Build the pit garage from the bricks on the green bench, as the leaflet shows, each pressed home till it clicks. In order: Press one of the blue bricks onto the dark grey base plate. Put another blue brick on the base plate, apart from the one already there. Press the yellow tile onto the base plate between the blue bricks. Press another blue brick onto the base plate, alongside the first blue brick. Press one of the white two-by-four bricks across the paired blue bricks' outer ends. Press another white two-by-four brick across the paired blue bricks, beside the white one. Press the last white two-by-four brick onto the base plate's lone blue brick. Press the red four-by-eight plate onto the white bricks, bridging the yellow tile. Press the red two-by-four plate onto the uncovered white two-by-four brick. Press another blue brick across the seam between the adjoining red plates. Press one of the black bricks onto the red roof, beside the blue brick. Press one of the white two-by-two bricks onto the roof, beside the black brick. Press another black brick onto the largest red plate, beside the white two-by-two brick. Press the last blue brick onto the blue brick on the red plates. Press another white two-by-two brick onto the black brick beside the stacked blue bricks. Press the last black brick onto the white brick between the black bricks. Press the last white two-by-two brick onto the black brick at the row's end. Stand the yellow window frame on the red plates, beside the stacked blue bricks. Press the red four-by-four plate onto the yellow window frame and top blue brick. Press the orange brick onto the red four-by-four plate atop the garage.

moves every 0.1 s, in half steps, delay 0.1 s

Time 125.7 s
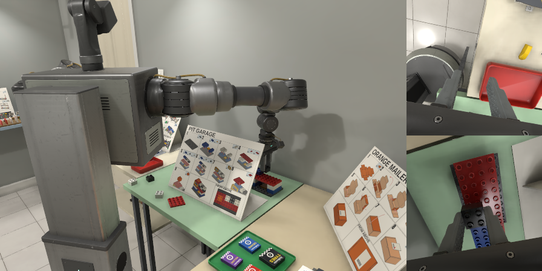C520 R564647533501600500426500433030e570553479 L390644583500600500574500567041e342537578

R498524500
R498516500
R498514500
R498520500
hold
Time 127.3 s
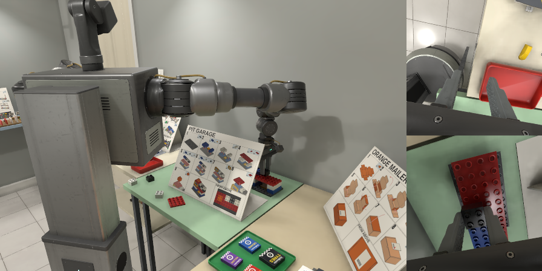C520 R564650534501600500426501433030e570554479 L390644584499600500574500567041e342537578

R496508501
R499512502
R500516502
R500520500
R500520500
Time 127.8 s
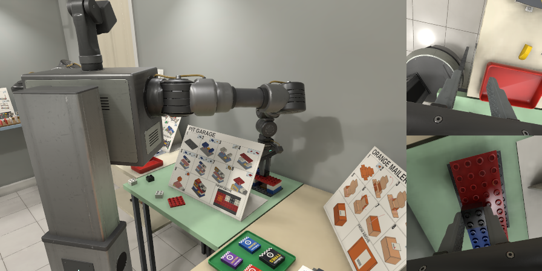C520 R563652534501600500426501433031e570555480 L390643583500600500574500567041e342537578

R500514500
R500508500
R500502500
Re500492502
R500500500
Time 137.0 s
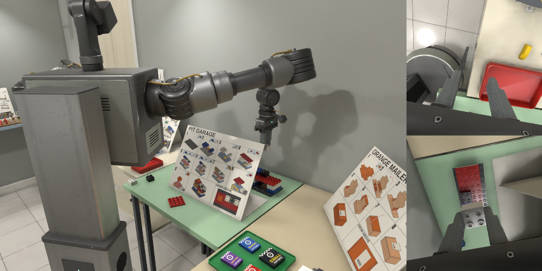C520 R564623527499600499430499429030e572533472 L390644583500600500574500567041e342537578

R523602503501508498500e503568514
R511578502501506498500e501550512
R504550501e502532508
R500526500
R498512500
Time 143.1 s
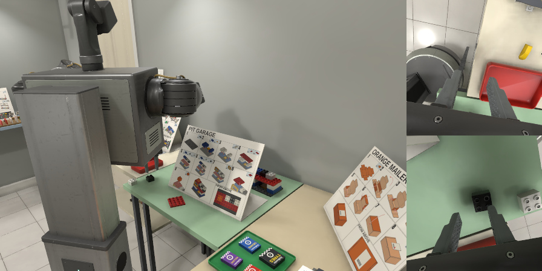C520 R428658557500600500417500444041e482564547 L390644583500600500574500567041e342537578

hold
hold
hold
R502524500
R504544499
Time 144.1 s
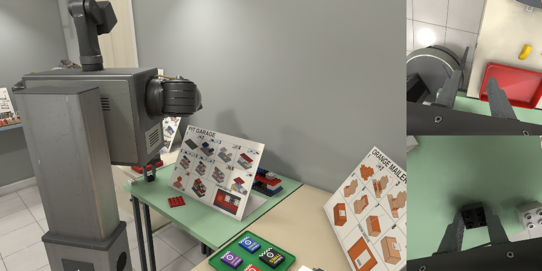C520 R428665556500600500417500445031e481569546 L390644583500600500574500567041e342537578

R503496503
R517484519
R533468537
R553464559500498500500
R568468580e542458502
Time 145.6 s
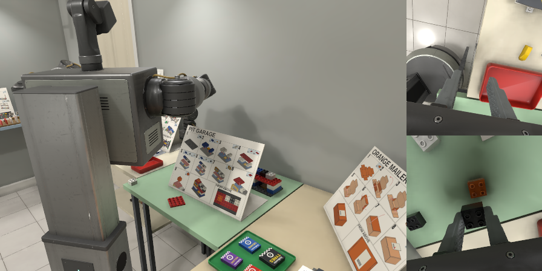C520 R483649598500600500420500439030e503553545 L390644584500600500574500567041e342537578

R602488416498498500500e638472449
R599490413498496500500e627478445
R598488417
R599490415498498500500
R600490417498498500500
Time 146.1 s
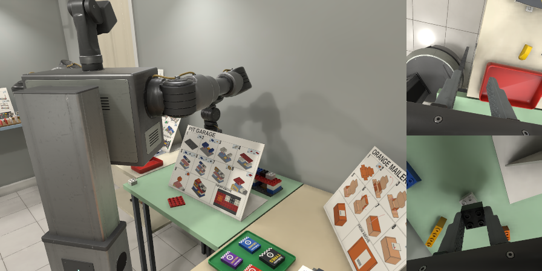C520 R510646576500600500422500438030e537547529 L390644583500600500574500567041e342537578

R601492415500496500500e592480419
R601494415
R600492417498498500500
R599494415498498500500
R597494415500496500500
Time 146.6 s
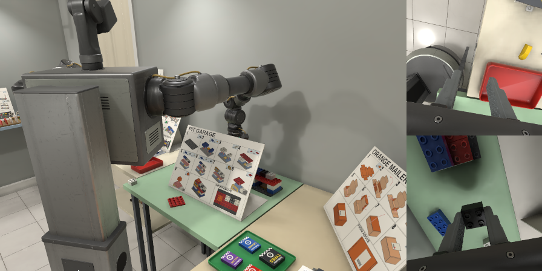C520 R537644553499600500424500435030e559543506 L390644583500600500574500567041e342537578

R601496415e553490401
R602496416500498498500e548500398
R600496417498498499500e540512400
R598500417498498500500e531510404
R585504426500498500500
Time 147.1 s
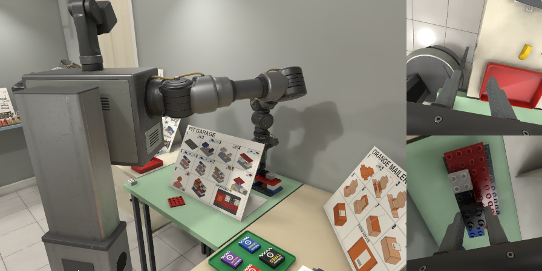C520 R564644531499600500425499434030e571544479 L390644583500600500574500567041e342537578

R572506440500498498500
R545506463500498498500
R521506483
hold
hold
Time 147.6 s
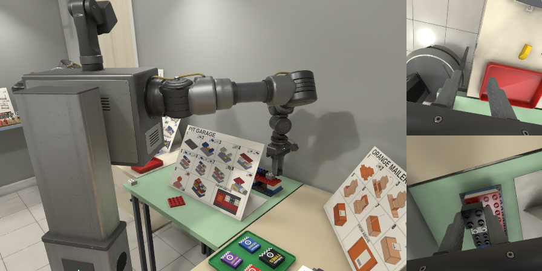C520 R575645522500600500426500433030e573545469 L390644583500600500574500567041e342537578

R500500500
hold
R500502500
R498508500
R499516502
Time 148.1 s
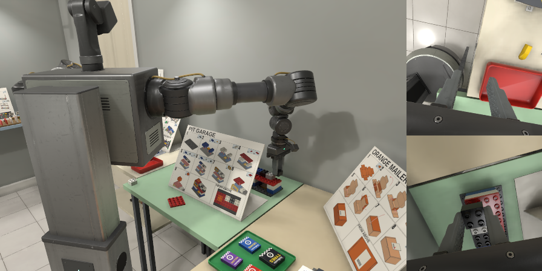C520 R574646522500600500426500433030e573546469 L390644583500600500574500567041e342537578

R499524502
R498528500
R498522500
R499514502
R500514500
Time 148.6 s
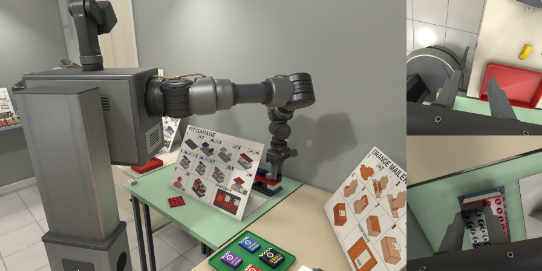C520 R574652522500600500426500433030e572548472 L391644583500600500574500567041e342537578

R500518500
hold
hold
R500508500
R500502500
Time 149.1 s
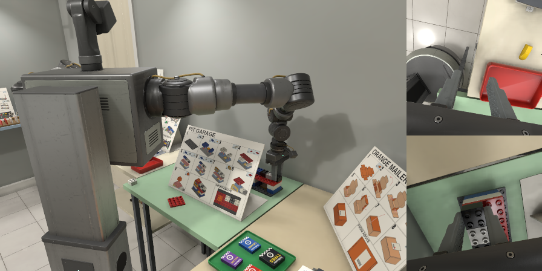C520 R574652522500600500426500433030e572548472 L390644583500600500574500567041e342537578

hold
Re499506496
hold
hold
R500500500500498502511 L510496481
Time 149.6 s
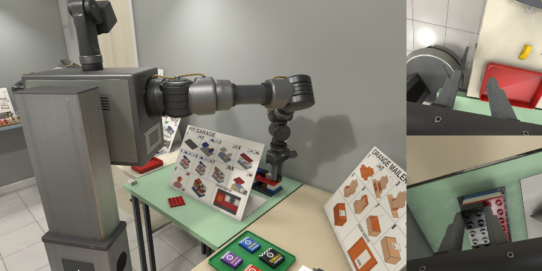C520 R574652522500600500426500433030e572549471 L390644583500600500574500567041e342537578

L521494460
R500500500500500500500 L532502437
L539516421
R498496499 L543530412
R498488500 L543538412
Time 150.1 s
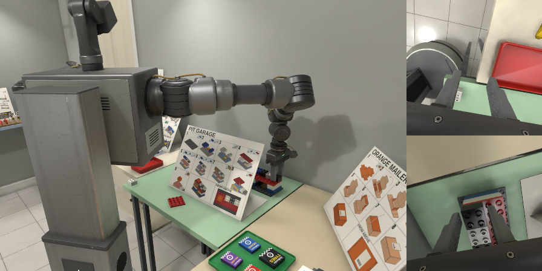C520 R574652522500600500426500432041e572549471 L399646567499600500574500567041e351541579

R499466502 L542544416e570544500
R496450507 L538544425e565544497
R482450535498496499500 L527542442e552544494
R464460566495492497500 L517538461e535540494
R451478590493490496500 L508524484e518524496
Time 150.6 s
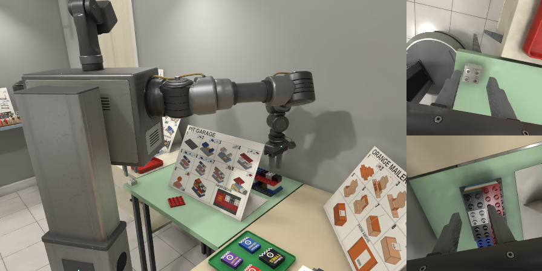C520 R571642529501600499428500430041e571545476 L408657549499600500574500567041e366553577

R445492599492490494500 Le502510500
R445504599495490495500
R445510599497490495500
R449516596497490495500
R449520596497490495500
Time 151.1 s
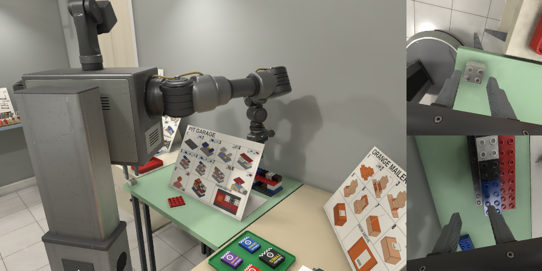C520 R556643555506600494435500424041e559546506 L408658548500600500574500567041e367554577

R447526597496490493500
R448532594496490493500
R453538587497490495500
R460544575497492495500
R471546552499494496500
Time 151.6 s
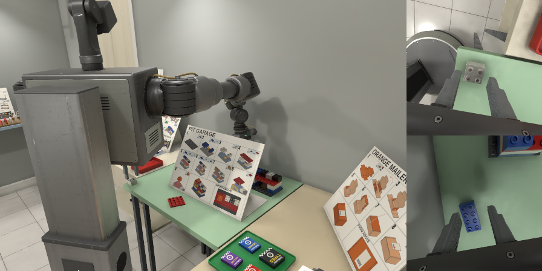C520 R543652579512599491442499419041e533555531 L408658549500600500574500567041e367554577

R483544531500496498500
R495528514
hold
hold
hold
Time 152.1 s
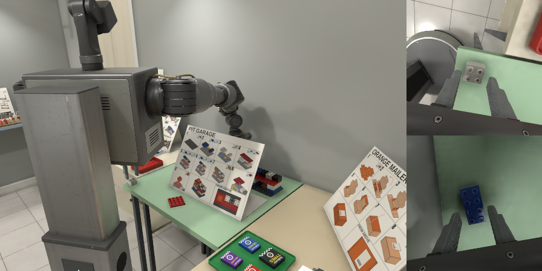C520 R541658583512599491443499418041e524562536 L408658548500600500574500567041e367554577

hold
hold
R503524497
R505542495500498500500
R505536495
R502516500502500500460
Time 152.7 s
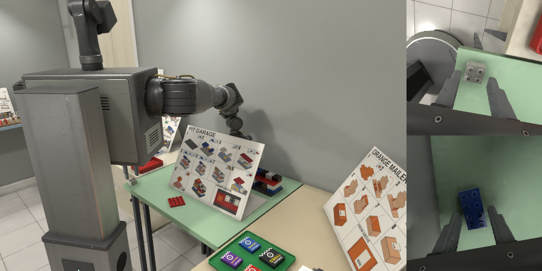C520 R542664583513599491444499417041e522566536 L408658548500600500574500567041e367554577

R500504500502500500460
R500500500500500500460
R500500500500500500469
R500496500
R501472496500502500500
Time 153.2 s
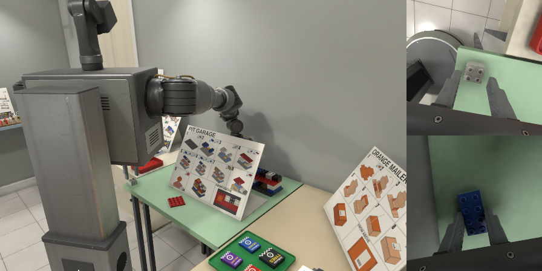C520 R542665583513599491444500417030e523566536 L408658548500600500574500567041e367554577

R505446486500504500500e546446487
R513428460500508500500e578428465
R521422431500512500500e599426442
R528426411499514502500
R531438398499516502500
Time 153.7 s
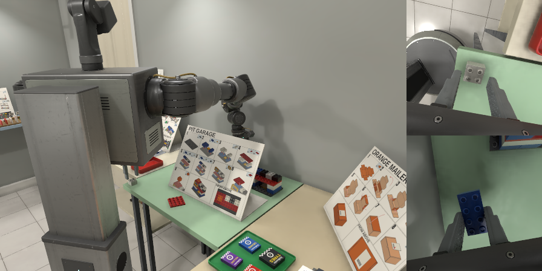C520 R545649573513599491438501421030e543550524 L408658549500600500574500567041e367554577

R536452391498518500500e586450410
R534468391498518500500e572458411
R527492407498514500500e552484426
R521512431498510500500e533500449
R514520462498506500500e516510474
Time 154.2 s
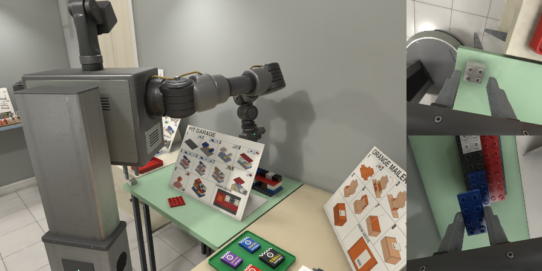C520 R553641547511599489428501431030e560543503 L408658548500600500574500567041e367554577

R505518486498504500500e508510492
R500510498
hold
hold
R500500498
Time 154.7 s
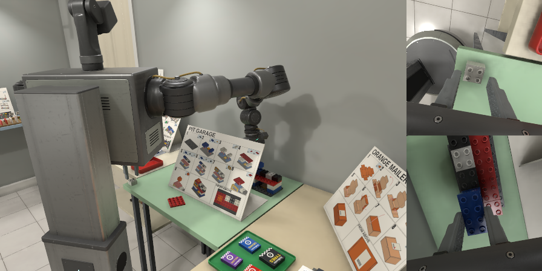C520 R554644544511599488426500432030e561544502 L408658549500600500574500567041e367554577

hold
hold
R500506500
R498514499502500500500
R498514499
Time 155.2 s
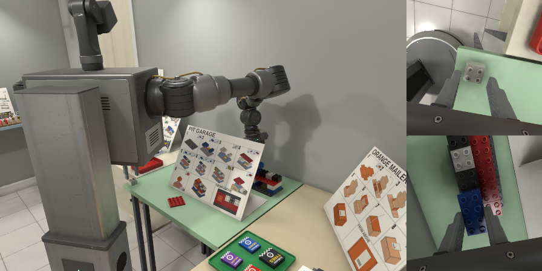C520 R555645544511599488426500432030e561545502 L408658548500600500574500567041e367554577

R500512498
R500510500
R500510500
R500512500
hold
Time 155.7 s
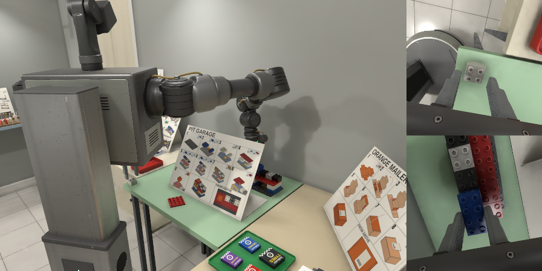C520 R554646543511599489426501432030e561546502 L408658548500600500574500567041e367554577

hold
R500512500500500502511
hold
hold
hold
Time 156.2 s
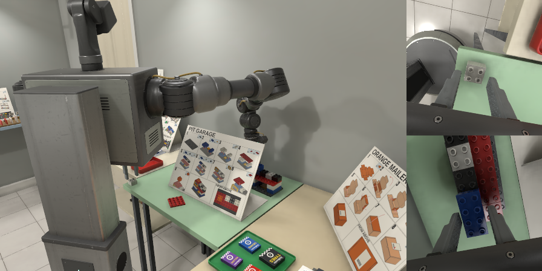C520 R554648544511599489426500432041e561547502 L408658549500600500574500567041e367554577

R501486498506500507500
R503464493519500518500
R504460493521500520500
R503476495513500511500
R500494502503500503470
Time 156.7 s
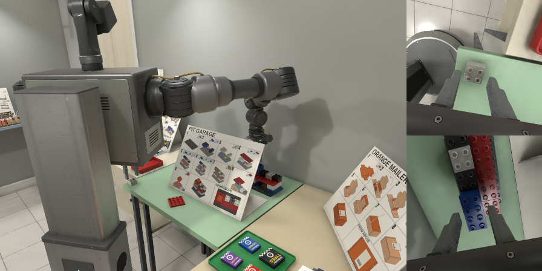C520 R555642542500600500426500432041e567544490 L408658548500600500574500567041e367554577

hold
hold
R500498498
hold
hold
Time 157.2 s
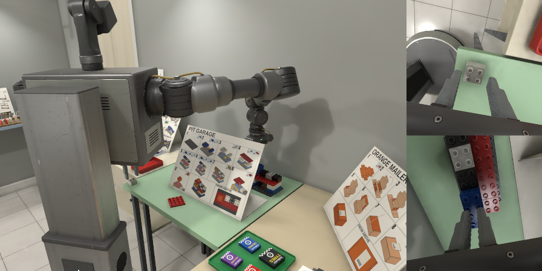C520 R555642543500600500426500432011e567544491 L408658548500600500574500567041e367554577

R498504500
R498510500
R500516500
R500522500
R500528500
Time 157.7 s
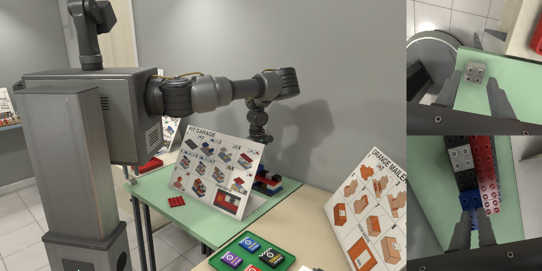C520 R555643543500600500426500432012e567545491 L408658548500600500574500567041e367554577

hold
R502518500
R502508500
R502502500
hold
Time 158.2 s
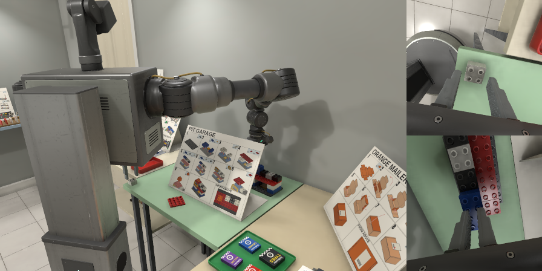C520 R555644543500600500426500432011e567545491 L408658548500600500574500567041e367554577

hold
R500502498
hold
R500488500 L500514500
R500464500 L500536500
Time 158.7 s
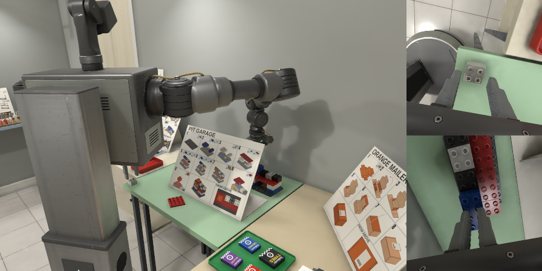C520 R555643543500600500426500432011e567545491 L408659549500600500574500567041e367555577

R498434500e505462486 L498542499
R498412499e504450483 L498526499
R498398499e502446483 L498510499500500498460
R498390499e498434484 L500502500
R497390497e493426487
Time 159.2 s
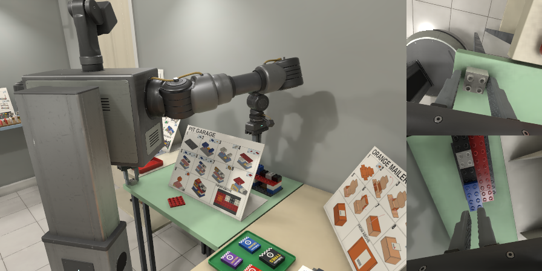C520 R555620543500600500426500432011e567532486 L408665548500600500574500567031e366560577

R497390497e487416487
R498390499e483418488
R496396499e481426488
R495410497e481438490 L502484500500494500500
R498428499e482448492 L501458496500484500500e507462503
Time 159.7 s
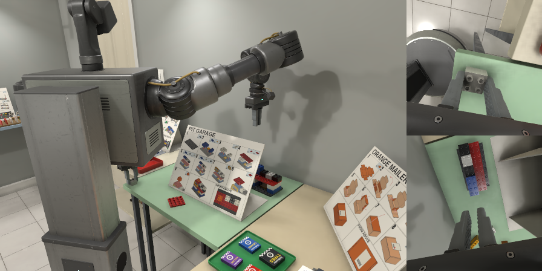C520 R554592542500600500426500432011e563512483 L408664548500600500573500569030e366559577

R500454498e486464495 L505428486500470502500
R500478498 L508406473500454502500
L514396462500440500500
L519402450498432500500
L519422448499434502500
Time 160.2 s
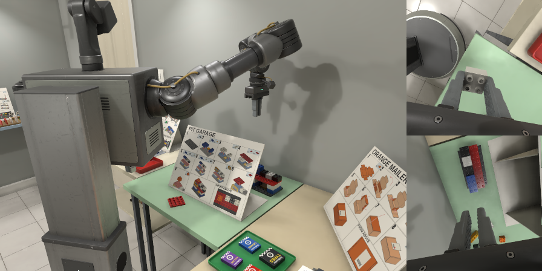C520 R554586541500600500426500432011e561508482 L411641541501600500535500594030e372541577

L516450455499446502500
L511476467498462500500e534476488
L506496482500478500500
L502506491500490500500
L500506498
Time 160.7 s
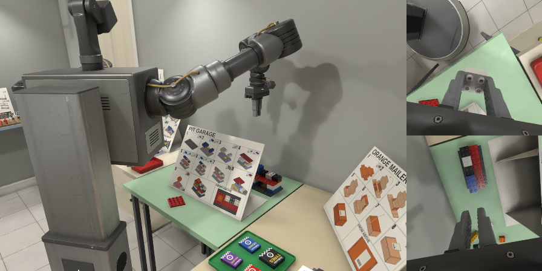C520 R554586541500600500426500432011e561508482 L413635533500600500505500600030e380536574

hold
R500500500
hold
B500500498
B500500493
B500500484
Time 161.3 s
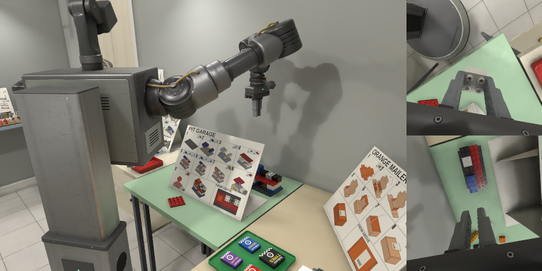C520 R554586540500600500426500433011e562508481 L414635533500600500506500600030e381536574

B501500475
R503500495 B501500468
B501500460
L502500499 B501500453
B502500447
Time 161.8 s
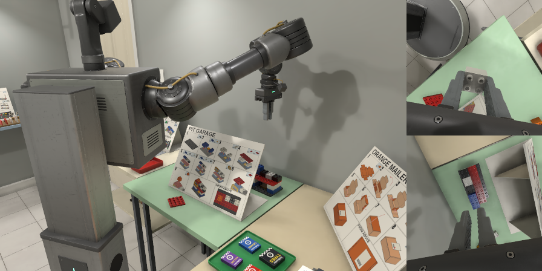C520 R565586521500600499418500443011e565508461 L425635533500600500519500598030e398536578

B502500441
B502500436
R501500497 B502500431
L501498497 B502500426
B502500422
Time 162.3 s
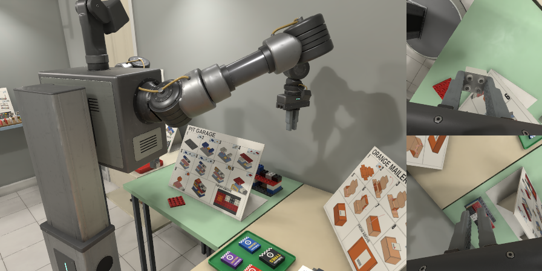C520 R578586481500600500406500466011e562508423 L445635528500600500543500590030e430536578

B502500421
B502500420
B502500419
B503500418
B503500418
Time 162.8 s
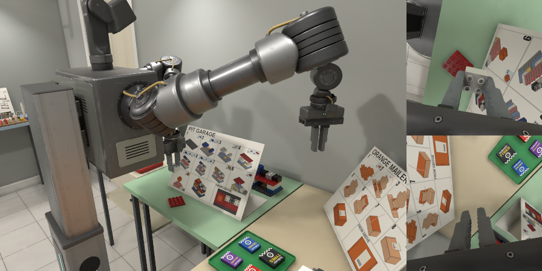C520 R580586430500600500400500496011e547508380 L467635515500600500569500573030e469536568

B502500421
B502500423
B502500428
B502500432
B502500437
